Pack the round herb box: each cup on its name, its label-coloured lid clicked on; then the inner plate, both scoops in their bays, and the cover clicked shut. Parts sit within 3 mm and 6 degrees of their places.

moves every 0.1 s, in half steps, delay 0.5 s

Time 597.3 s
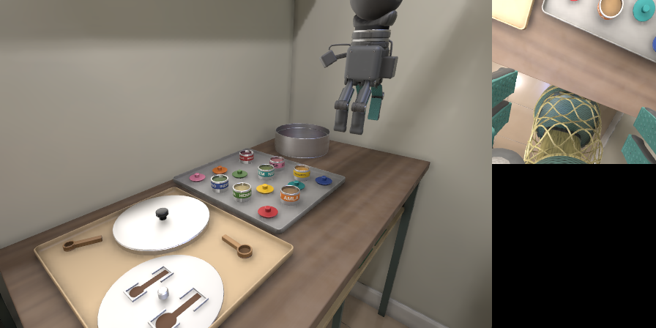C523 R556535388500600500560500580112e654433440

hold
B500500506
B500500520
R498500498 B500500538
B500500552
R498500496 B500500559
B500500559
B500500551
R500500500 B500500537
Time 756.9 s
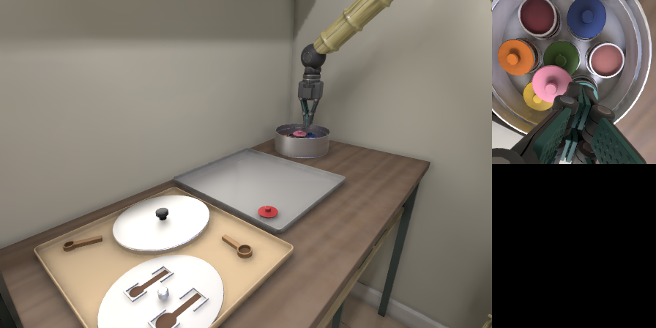C523 R564566515500600500589500454000e632438447

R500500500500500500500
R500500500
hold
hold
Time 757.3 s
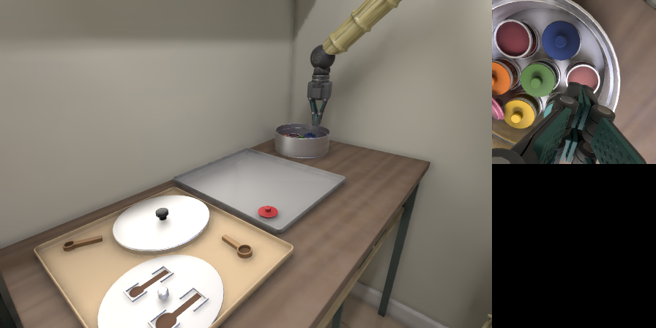C523 R571567519500600500589500454000e638437450

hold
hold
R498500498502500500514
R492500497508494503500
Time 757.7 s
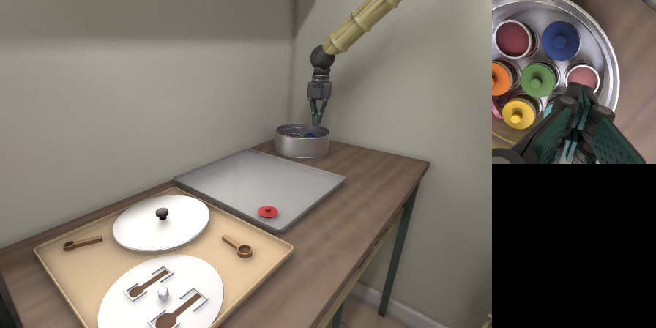C523 R571567520500600500589500454000e638437450

R482498497516488505500
R474498498522484508500
R468498498526480508500
R466500496528478508500
R466500496529478510500
R466500498529478510500
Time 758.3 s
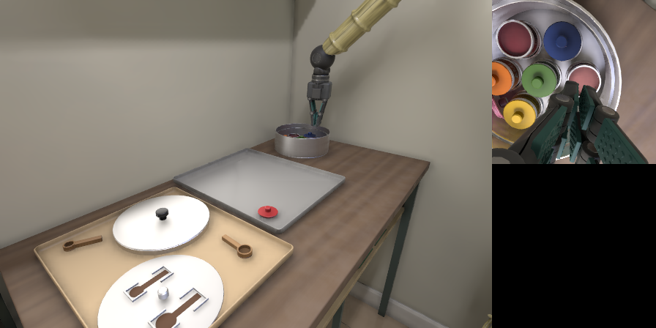C523 R571568519499600502590502456013e637437449

R466500498529478510500
R466502498529480510500
R468504498530480508500
R468506498530478508500
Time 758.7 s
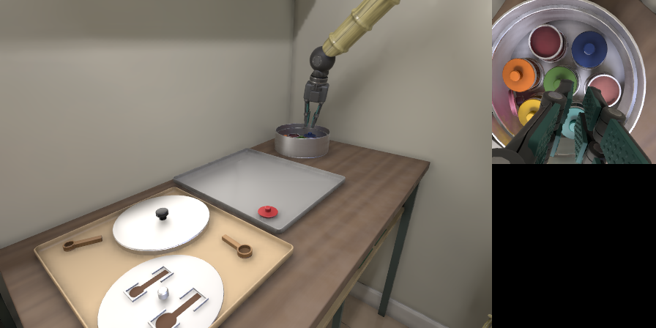C523 R564567519492598519595513470014e633434441

R468508498529478510500
R470512498529480510500
R470516498528480508500
R470520498524482508500
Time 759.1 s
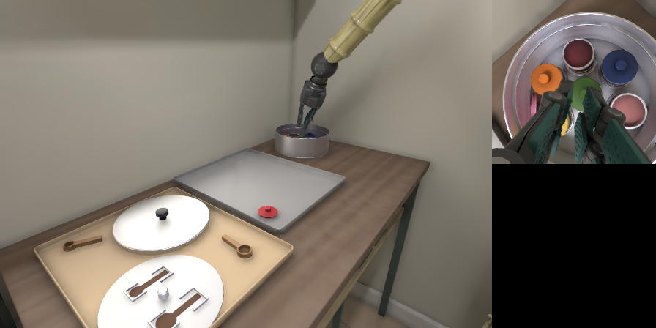C523 R557568519481591538596524490014e626433431

R474524500518488505500
R484522501508494503500
R488516499
hold
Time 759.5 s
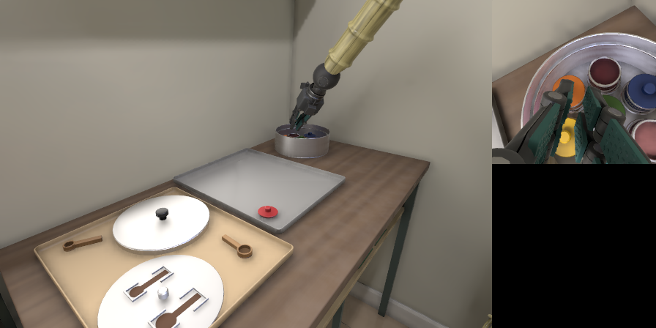C523 R550569519468579552595530511014e614436420

hold
hold
R500500500
hold
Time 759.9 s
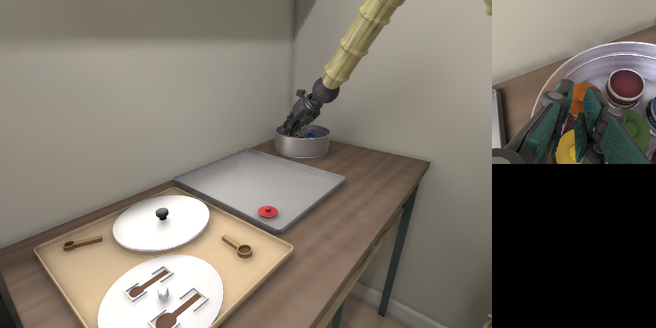C523 R544574519461571558592531524014e602443414

hold
R498500498
R498504500
R496508500
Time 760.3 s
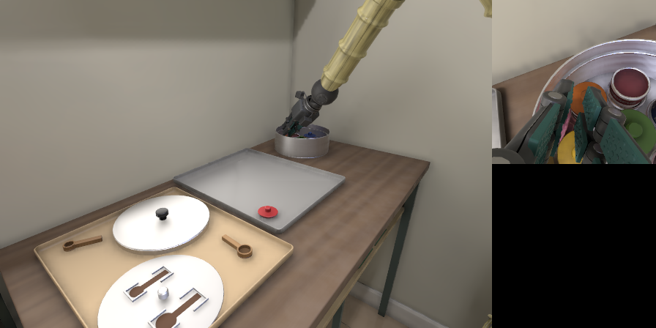C523 R544575519460571558592531524014e602443414

R496510500
R496510500
R496510502
R496508502
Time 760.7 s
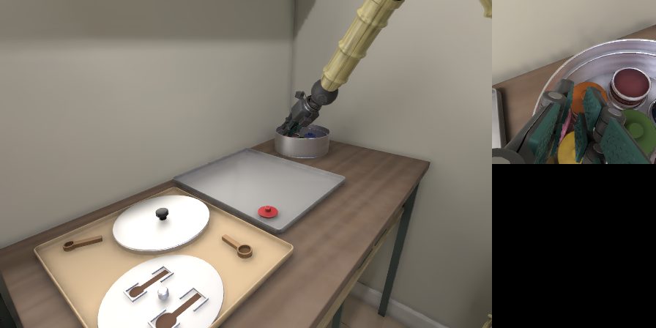C523 R543575519460571558592532524014e601444414

R496506502
R496506502
R498506500
R498506500
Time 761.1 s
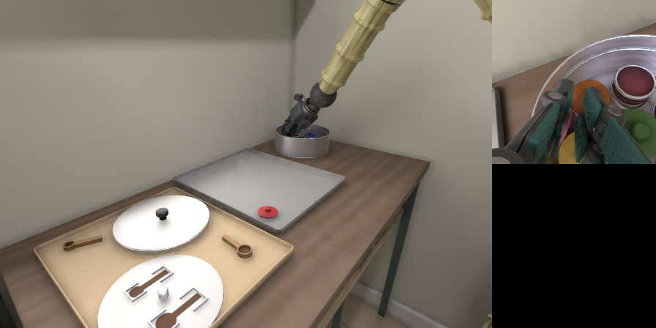C523 R542577519460571558592531524014e600445415

R498504502
R498504502
hold
hold
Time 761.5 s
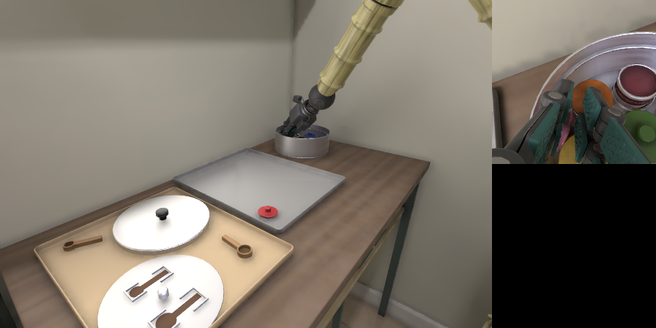C523 R542579520460571558592532524014e598447415

hold
hold
hold
hold
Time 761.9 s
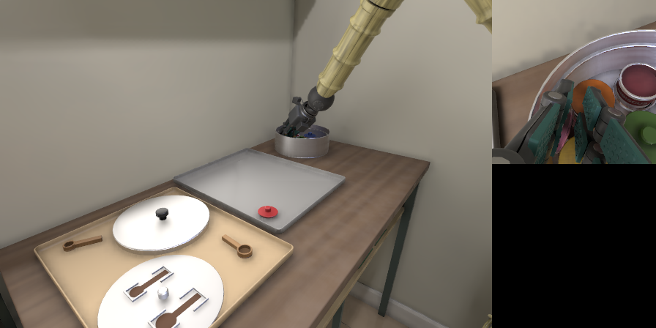C523 R541580520460571558592532524014e597447416

hold
hold
R500500498500500500486
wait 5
R500498500
R500494500
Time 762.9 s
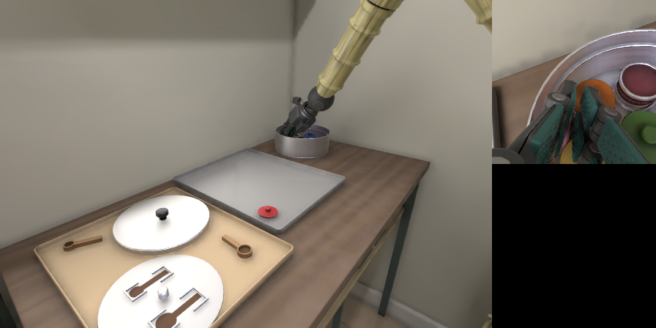C523 R541580520460571558592532524008e597448416

R500488500
R500486498
R500488498
R500488500
R500488500
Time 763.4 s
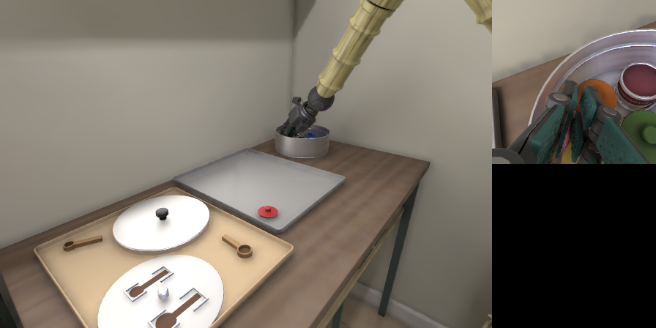C523 R541580520460571558592532524007e597447416

R500486500
R500488500
R500488500
R502490500
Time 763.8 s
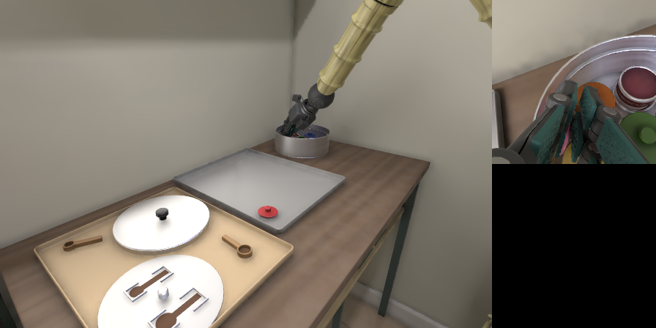C523 R541578520460571558592532524007e599446415

R502488500
R504488500
R504488500
R502490500
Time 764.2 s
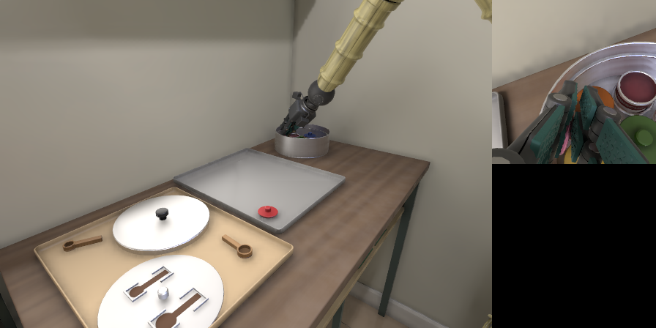C523 R541575520460571558592532524007e600444415

hold
hold
hold
R502490500
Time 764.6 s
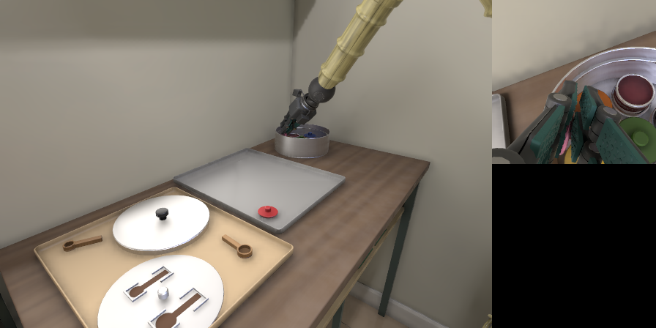C523 R541573520460571558592531524007e602443415

R504480500
R506468500
R508460501
R508452503
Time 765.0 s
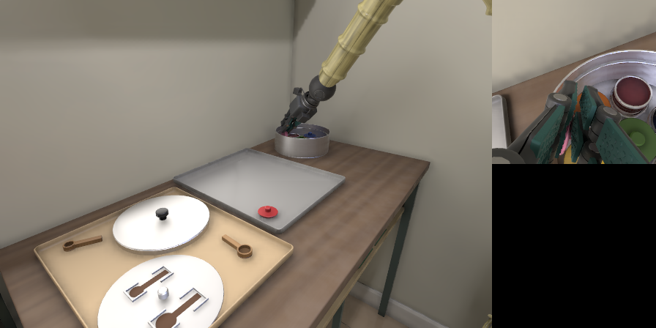C523 R542572520460571558592531524007e603442415

R508448501500500498500
R497452486499500490500
R486462465496502478500
R477478452494504468500
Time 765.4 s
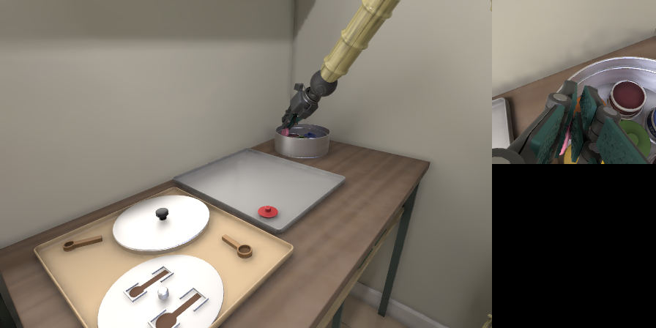C523 R543567520460571558592532524007e606440415

R472492448495504464500
R468502448493504463500e468516472
R468506448493504461500e467520482
R470506446491504461500e461526483
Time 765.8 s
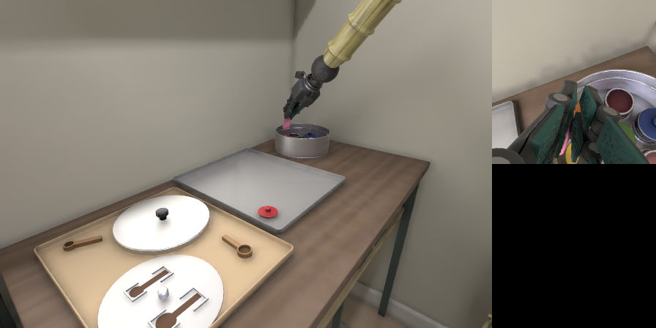C523 R543557519464573558593527524007e614434413

R470508446491504461500e455530485
R468508446493504461500e451536489
R468510448493504461500
R470514448493504461500
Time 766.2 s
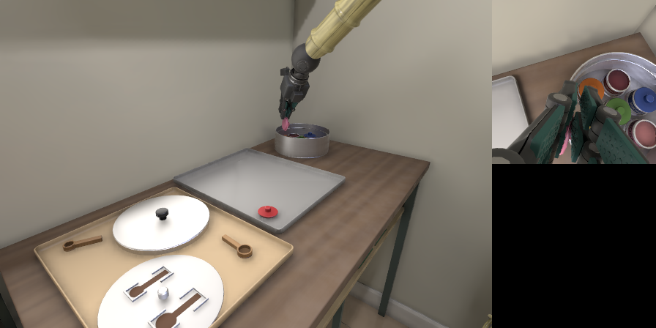C523 R537555508487583554598503520007e609435404

R470516448493502461500
R472520448493502461500
R473524450491504461500
R473534452493504461500
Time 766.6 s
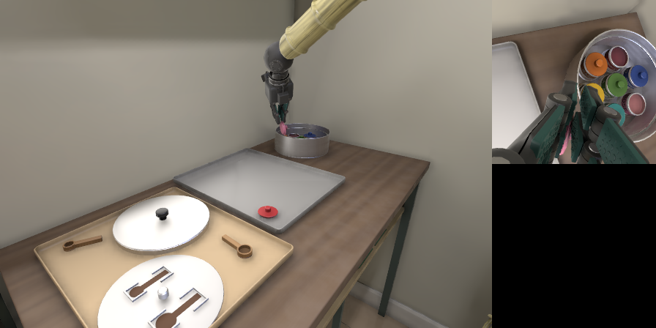C523 R530556496512586549595476518007e601441401

R477544458493504461500
R480554465493504461500
R484562473493504461500
R487566483493504461500
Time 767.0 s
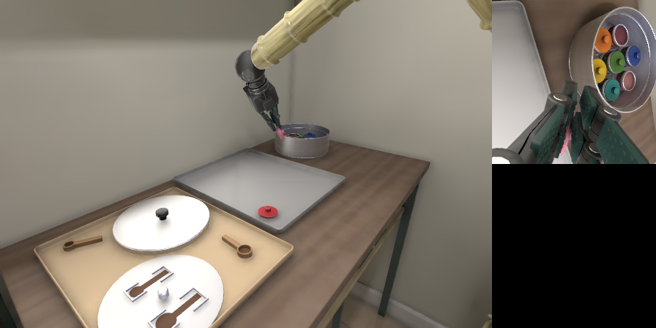C523 R524559485538582544585451518007e589452399

R491568487493504463500
R495562490496502474500
R499554490497502484500
R500538494
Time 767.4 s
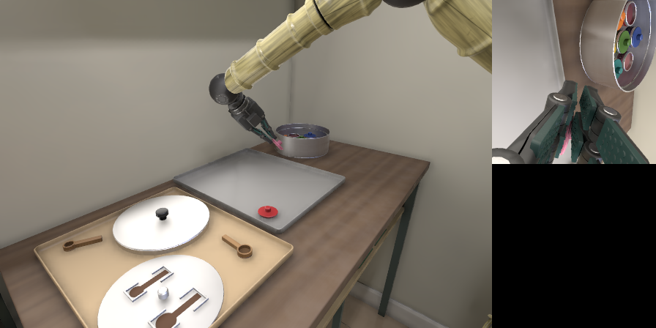C523 R519569477561570538569430519007e575468400

R500526498500500498500
R500518500
R500514500
hold
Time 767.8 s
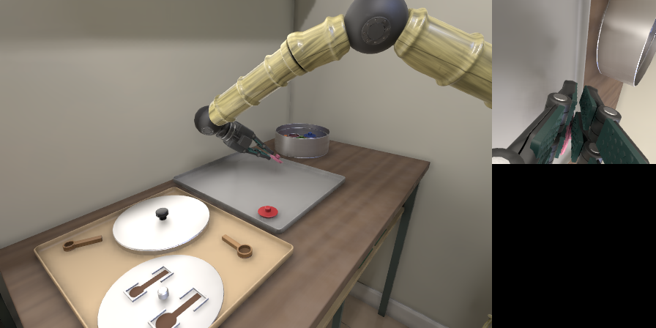C523 R517582474576556533552417521007e564488404

hold
R500500500
hold
hold
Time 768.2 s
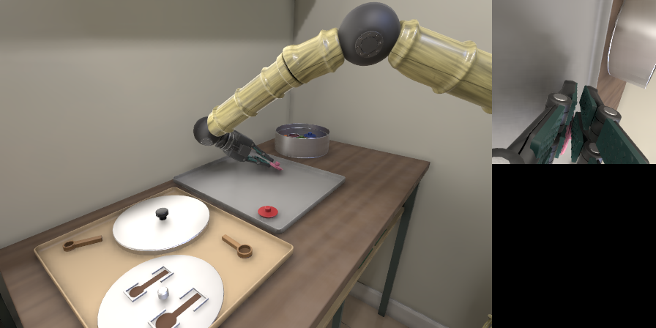C523 R517588474577554533550416521007e562494405

hold
hold
R502498500
hold
hold
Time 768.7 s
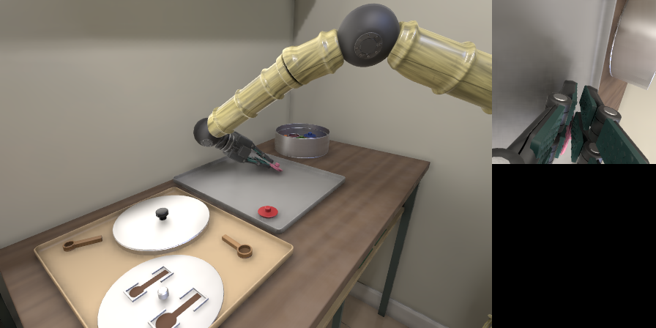C523 R517589474577554533550416521007e562495405

hold
R500500500500500500510
R500500500500500500509
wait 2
R498498500
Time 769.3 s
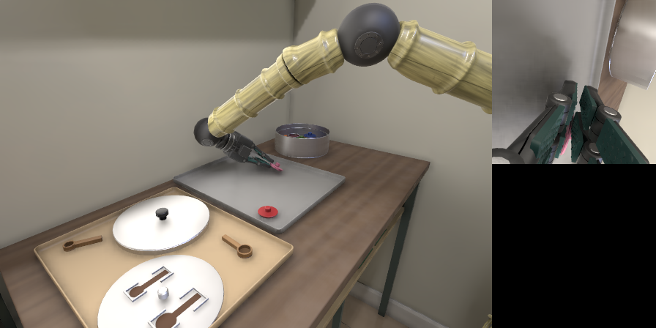C523 R517589474577554533550416521007e562494405

R490498499
R484496501
R480492503
R486482503497502508500e507488517
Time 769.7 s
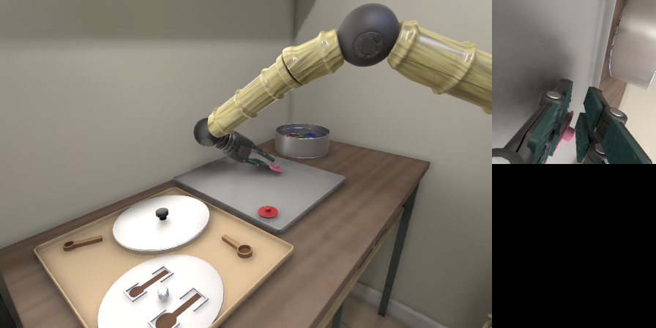C523 R517589474577554533550416521016e562494405

R494474502497508520500
R502468502494512530500
R504468500494514534500
R508474497494514534509
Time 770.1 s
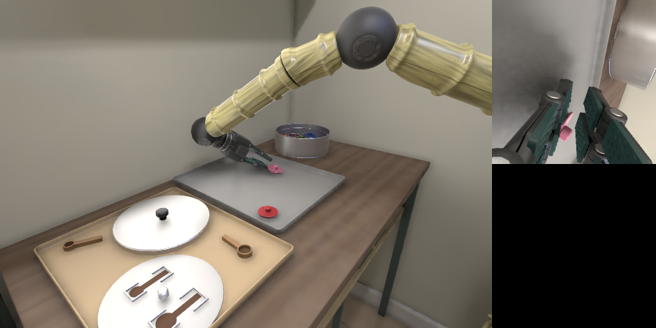C523 R514588474577554533550416521016e561496405

R515482491491514535500
R519488487491514535500
R519496485494514534500
R519502483494516534500
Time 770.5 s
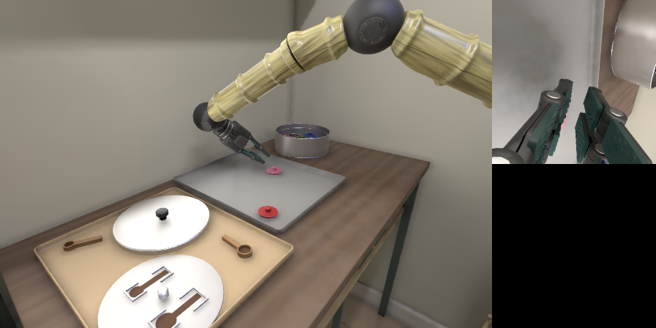C523 R513583475569567527564426520016e565489409

R519504485492516533500
R521502487491514535500
R521504485493514536500
R521504483494514534500
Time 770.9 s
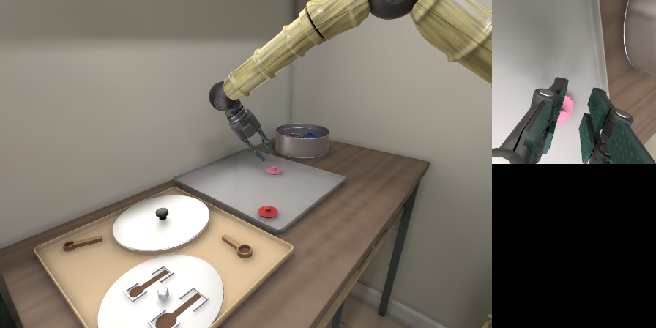C523 R517580473552584517582446516025e575472411

R521508485492514533500
R517510491492512531500
R510512497494512530500
R504510498497508520500
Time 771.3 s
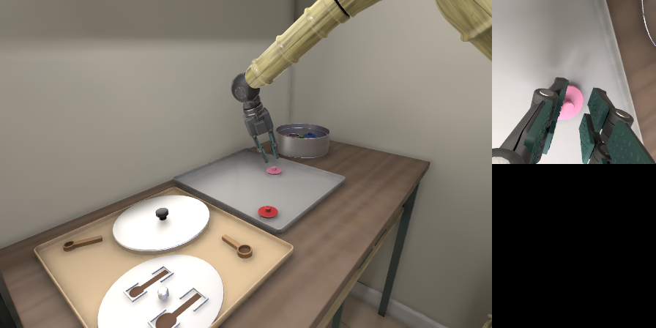C523 R521581470530595508595469508025e586459413

R502506500497504510500
hold
R500498500500500500500
hold
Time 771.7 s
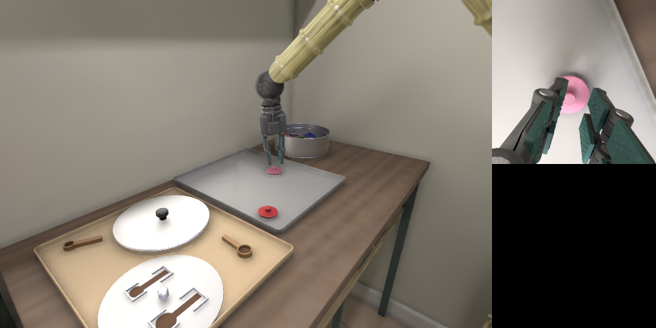C523 R525583467507600501600493500025e598448419

R498502500
R498510500
R496516498
R496520496
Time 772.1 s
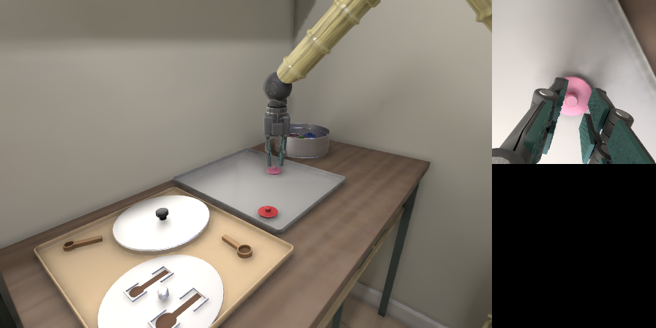C523 R525585467500600500600500497025e602446423

R498520498
R500516500
R500508500
hold
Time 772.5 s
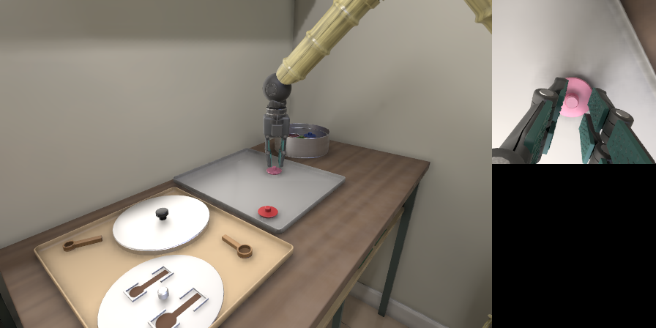C523 R525586467500600500600500497025e601446422

R500500498500500500475
hold
hold
R500498500
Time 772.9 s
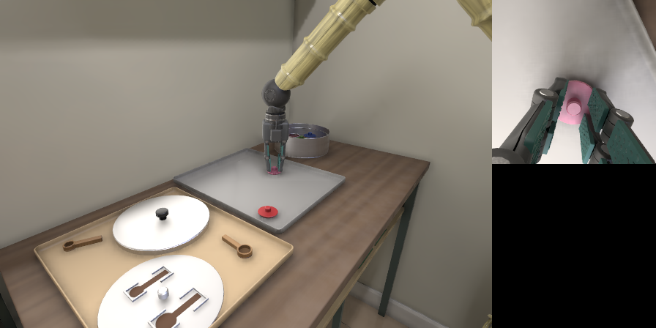C523 R524590467500600500600500497025e599449423

hold
hold
hold
R500488500
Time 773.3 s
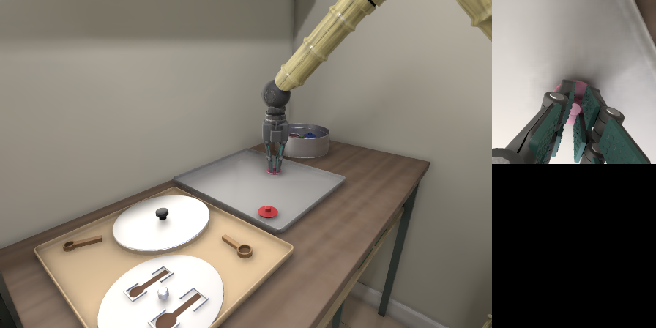C523 R524590466500600500600500497011e599449423

R502476502e514488503
R509456509
R519442519
R534434536
R550436554500502500500
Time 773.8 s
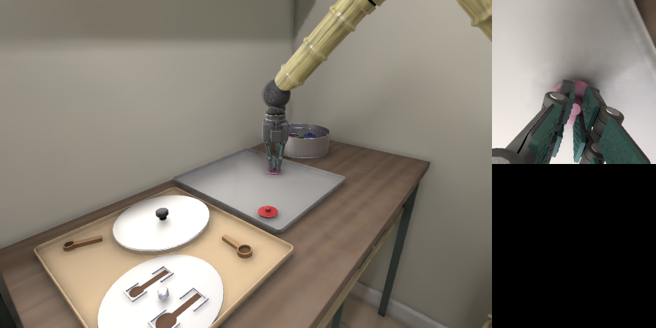C523 R524590467500600500600500497011e599449423

R559448566500506500500
R565460573500508498500
R565472573500508498500
R567478573500508500500
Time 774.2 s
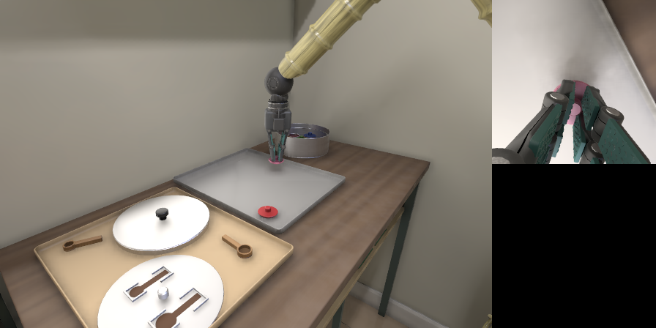C523 R527579470500600500600500497011e604444423

R569482575500508500500e547488539
R571484577502508498500e545492537
R569486577502506498500e542494535
R567488573500506500500
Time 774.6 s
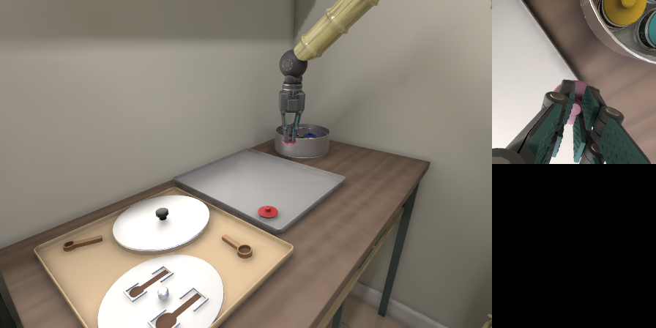C523 R541569484500600500600500492011e616438428

R567492573500508500500
R563500569502508498500
R550508556502506498500
R537514543
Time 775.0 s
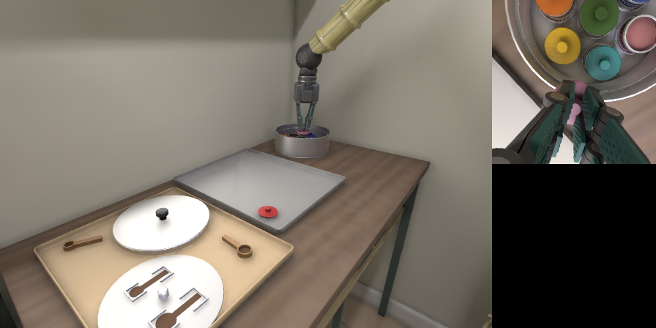C523 R556566501500600500599500487011e627435436

R522518526500502500500
R511518511500502500500
R504510502
hold
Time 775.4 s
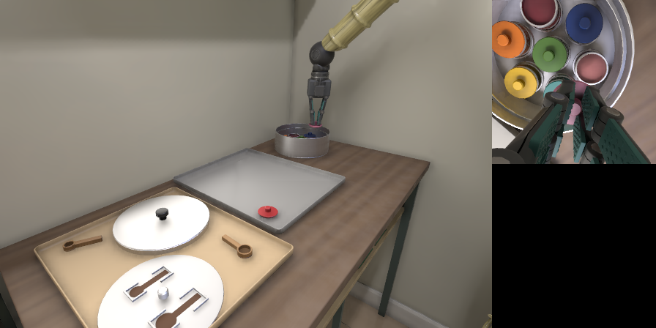C523 R570565516500600500598500482011e635435444

hold
hold
R500510500
R500524500
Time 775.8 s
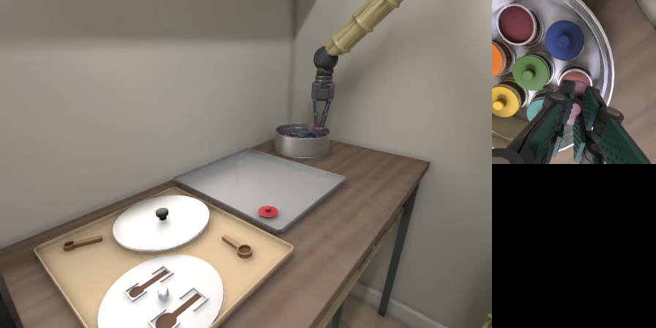C523 R575569521500600499598500480011e637437449

R500542500
R500552500
R500546500
R500532500
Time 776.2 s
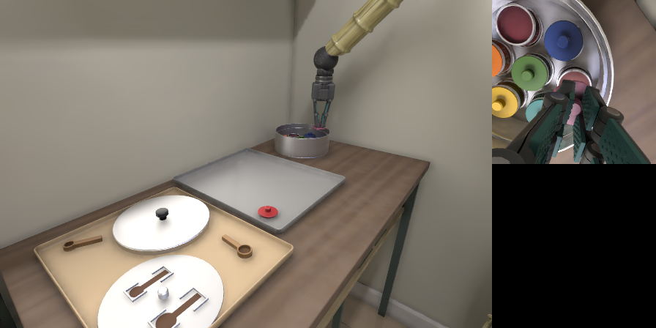C523 R575569521500600500598500480011e637437449

R500526498e495512512
R500524498e495510512
R500520498e495508508
R500524500e493510510
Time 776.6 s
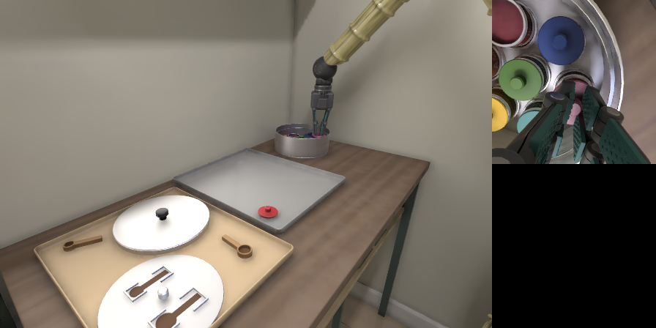C523 R575578521500600499598500480011e633440452

R500526500e493510508
R500524500e495510508
R500514500e500504504
R500504500e502500500
